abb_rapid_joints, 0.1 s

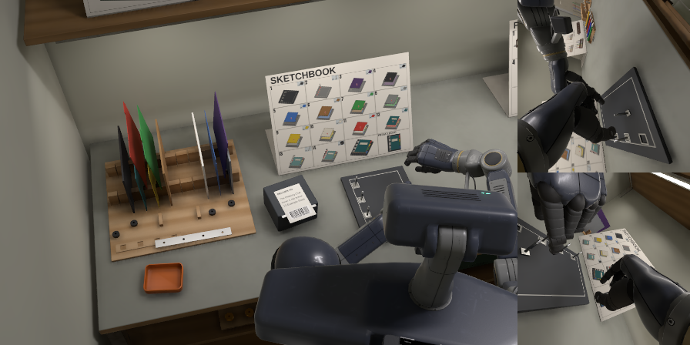R joints 4 52 -19 43 78 -64 -95, 668 8 97, 38 41 -83, 3 89 46, 9, tips 15 30 124, 15 64 126, 6 44 74, -10 40 66, -21 39 60. L joints 9 28 -51 100 -8 -78 -11, 526 40 84, 40 41 -82, -72 70 0, 34, tips 15 -14 124, 15 -82 125, 6 -43 74, -10 -40 66, -22 -39 59. Torso joints 568. Base. Camera -486 124 1422, 61 18 -77, 23 -97 -4
T_ROB_R: MoveAbsJ [4.1,51.7,-19.1,43.2,78.0,-64.4,-95.4], vmax, fine, tool0;
T_ROB_R: g_MoveTo 9.1;
T_ROB_R: Set_thumb [14.9,29.6,124.2];
T_ROB_R: Set_index [15.2,63.6,125.5];
T_ROB_R: Set_middle [6.4,43.8,74.1];
T_ROB_R: Set_ring [-9.6,40.0,66.2];
T_ROB_R: Set_little [-21.3,39.3,59.6];
T_ROB_L: MoveAbsJ [9.5,27.7,-51.4,99.8,-7.7,-77.7,-10.9], vmax, fine, tool0;
T_ROB_L: g_MoveTo 33.9;
T_ROB_L: Set_thumb [14.9,-13.9,124.5];
T_ROB_L: Set_index [14.8,-82.3,125.3];
T_ROB_L: Set_middle [6.1,-43.3,73.9];
T_ROB_L: Set_ring [-9.9,-39.9,66.0];
T_ROB_L: Set_little [-21.7,-38.9,59.4];
Set_torso [567.6];
Set_base [0.0,0.0,0.0];

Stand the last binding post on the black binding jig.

T_ROB_R: Set_thumb [14.9,29.9,124.2];
T_ROB_R: Set_index [15.5,63.7,125.7];
T_ROB_R: Set_middle [6.4,43.7,74.1];
T_ROB_R: Set_ring [-9.6,40.0,65.8];
T_ROB_R: Set_little [-21.1,39.3,59.7];
T_ROB_L: MoveAbsJ [9.6,27.5,-51.3,99.0,-8.0,-76.9,-10.5], vmax, fine, tool0;
T_ROB_L: g_MoveTo 20.5;
T_ROB_L: Set_thumb [14.9,-22.9,124.5];
T_ROB_L: Set_index [14.8,-70.3,125.3];
T_ROB_L: Set_middle [6.1,-43.9,73.4];
T_ROB_L: Set_ring [-10.0,-40.5,65.4];
T_ROB_L: Set_little [-21.4,-38.8,58.8];
Set_base [-0.1,-0.2,0.0];
